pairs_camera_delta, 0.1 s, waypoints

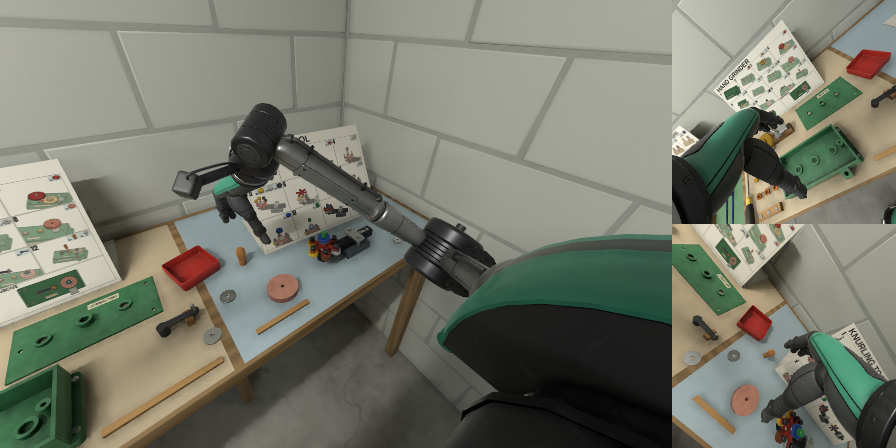R -176 5 492, 6 75 65, -80 -36 49, 96, tips 15 -12 123, 21 106 124, 4 106 125, -13 107 122, -28 104 102. L -469 149 207, -4 79 61, 61 50 -61, 96, tips 15 12 123, 21 -106 124, 4 -106 125, -13 -107 122, -28 -104 102. Base. Head -38 34. Camera 1367, 4 -79 -61

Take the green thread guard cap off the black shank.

R: position x=+60 y=-1 z=+64 rotation rx=-0.8 ry=-3.9 rz=-4.8 | L: position x=+0 y=+0 z=+0 rotation rx=+0.0 ry=+0.0 rz=+0.0 | base forward=+0 left=+0 turn_left=+0.0 | head pan=+0.2 tilt=+0.0
